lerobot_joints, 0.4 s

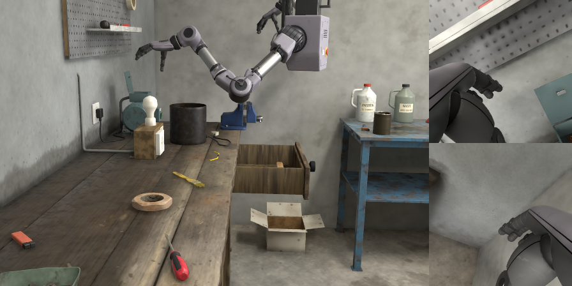R joints 53 97 124 -75 100 -146, 280 -352 1362, 0 0 -100, 100 0 0, 96, tips 15 -12 123, 26 105 124, 5 106 125, -16 106 122, -40 102 103. L joints 31 39 109 20 -76 34, 611 479 1215, 49 1 -87, -81 -38 -46, 96, tips 15 12 123, 26 -105 124, 5 -106 125, -16 -106 122, -40 -102 103. Torso joints 499. Base. Camera -413 2458 1327, 33 -92 -21, -94 -34 1
{"right_j1.pos": 53.0, "right_j2.pos": 96.8, "right_j3.pos": 124.0, "right_j4.pos": -75.5, "right_j5.pos": 99.5, "right_j6.pos": -145.8, "right_grip.pos": 100, "right_thumb_x.pos": 15.0, "right_thumb_y.pos": -12.0, "right_thumb_z.pos": 123.1, "right_index_x.pos": 25.9, "right_index_y.pos": 105.4, "right_index_z.pos": 124.4, "right_middle_x.pos": 5.0, "right_middle_y.pos": 106.3, "right_middle_z.pos": 125.3, "right_ring_x.pos": -16.1, "right_ring_y.pos": 106.2, "right_ring_z.pos": 121.7, "right_little_x.pos": -39.7, "right_little_y.pos": 102.0, "right_little_z.pos": 103.2, "left_j1.pos": 31.0, "left_j2.pos": 39.0, "left_j3.pos": 109.4, "left_j4.pos": 19.7, "left_j5.pos": -76.0, "left_j6.pos": 34.1, "left_grip.pos": 100, "left_thumb_x.pos": 15.1, "left_thumb_y.pos": 12.0, "left_thumb_z.pos": 123.1, "left_index_x.pos": 25.9, "left_index_y.pos": -105.5, "left_index_z.pos": 124.4, "left_middle_x.pos": 5.0, "left_middle_y.pos": -106.3, "left_middle_z.pos": 125.3, "left_ring_x.pos": -16.1, "left_ring_y.pos": -106.3, "left_ring_z.pos": 121.7, "left_little_x.pos": -39.7, "left_little_y.pos": -102.1, "left_little_z.pos": 103.1, "t1.pos": 499.5, "forward.pos": 0.0, "left.pos": 0.0, "turn_left.pos": 0.0}

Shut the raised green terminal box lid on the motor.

{"right_j1.pos": 53.2, "right_j2.pos": 96.6, "right_j3.pos": 124.0, "right_j4.pos": -75.5, "right_j5.pos": 99.7, "right_j6.pos": -145.7, "right_grip.pos": 100, "right_thumb_x.pos": 15.0, "right_thumb_y.pos": -12.0, "right_thumb_z.pos": 123.1, "right_index_x.pos": 25.9, "right_index_y.pos": 105.4, "right_index_z.pos": 124.4, "right_middle_x.pos": 5.0, "right_middle_y.pos": 106.3, "right_middle_z.pos": 125.3, "right_ring_x.pos": -16.1, "right_ring_y.pos": 106.2, "right_ring_z.pos": 121.8, "right_little_x.pos": -39.7, "right_little_y.pos": 102.0, "right_little_z.pos": 103.2, "left_j1.pos": 46.6, "left_j2.pos": 17.1, "left_j3.pos": 93.2, "left_j4.pos": 3.3, "left_j5.pos": -86.0, "left_j6.pos": 14.9, "left_grip.pos": 100, "left_thumb_x.pos": 15.0, "left_thumb_y.pos": 11.9, "left_thumb_z.pos": 123.1, "left_index_x.pos": 25.9, "left_index_y.pos": -105.4, "left_index_z.pos": 124.4, "left_middle_x.pos": 5.0, "left_middle_y.pos": -106.2, "left_middle_z.pos": 125.3, "left_ring_x.pos": -16.1, "left_ring_y.pos": -106.3, "left_ring_z.pos": 121.7, "left_little_x.pos": -39.7, "left_little_y.pos": -102.0, "left_little_z.pos": 103.2, "t1.pos": 499.5, "forward.pos": 0.0, "left.pos": 0.0, "turn_left.pos": 0.0}
